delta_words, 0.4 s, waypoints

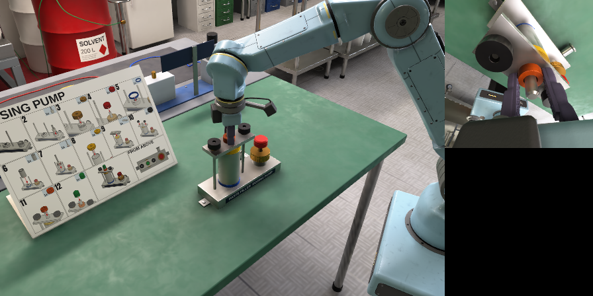R 22 517 738, 3 100 1, -17 -1 98, 28. Base. Camera 693, 0 59 80, 100 0 0

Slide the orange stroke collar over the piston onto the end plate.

R down 1 near 2 tipright 1 open 15 B500500500
